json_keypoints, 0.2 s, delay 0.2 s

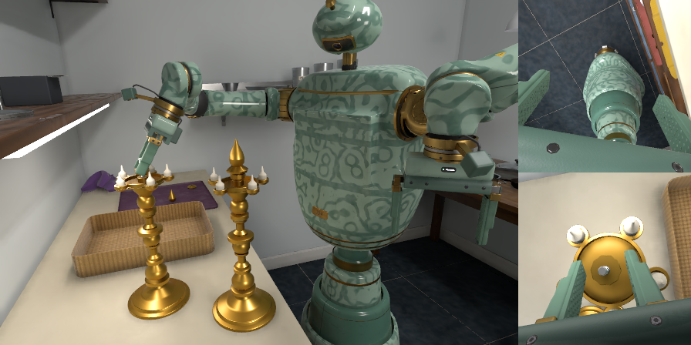R 582 -117 343, 50 -10 -86, -19 -98 -1, 42. L 256 365 284, -1 0 -100, 57 -82 0, 110. Base. Camera 741 592 523, -53 -80 -28, -83 56 -3
{"right": {"points": [522.1, -106.0, 446.8, 588.2, -86.8, 343.6, 576.1, -148.0, 343.3]}, "left": {"points": [257.6, 365.4, 403.8, 293.7, 311.6, 283.6, 219.2, 418.1, 283.9]}, "base": [0.0, 0.0, 0.000]}

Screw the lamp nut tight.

{"right": {"points": [547.7, -102.1, 457.0, 595.6, -89.3, 343.3, 570.0, -146.1, 343.2]}, "left": {"points": [257.5, 365.2, 403.9, 293.5, 311.3, 283.8, 219.0, 417.8, 284.0]}}
